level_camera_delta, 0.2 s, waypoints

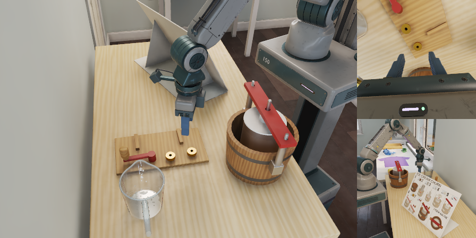R 25 587 645, 0 100 1, 20 -1 98, 51. Base. Camera 724, 0 66 75, 100 0 0

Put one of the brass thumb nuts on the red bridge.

R462544482499469501497 B500500500
